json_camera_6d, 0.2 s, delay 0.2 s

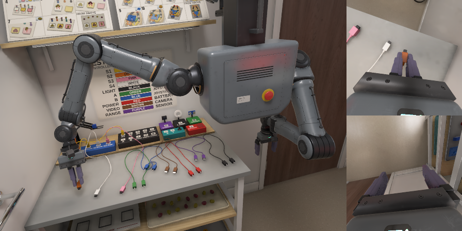R 540 207 1204, 10 91 41, -98 17 -13, 94. L -393 275 851, 22 97 5, -94 22 -27, 15. Base. Camera 1431, -10 -90 -41
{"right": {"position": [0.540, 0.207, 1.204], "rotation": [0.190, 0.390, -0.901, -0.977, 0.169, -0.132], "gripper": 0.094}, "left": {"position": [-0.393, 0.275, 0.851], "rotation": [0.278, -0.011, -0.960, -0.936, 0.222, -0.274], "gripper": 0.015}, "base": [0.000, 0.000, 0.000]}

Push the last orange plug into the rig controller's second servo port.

{"right": {"position": [0.540, 0.207, 1.204], "rotation": [0.190, 0.391, -0.901, -0.977, 0.170, -0.132], "gripper": 0.094}, "left": {"position": [-0.365, 0.205, 0.923], "rotation": [0.300, 0.261, -0.918, -0.944, 0.221, -0.246], "gripper": 0.000}, "base": [0.000, 0.000, 0.000]}
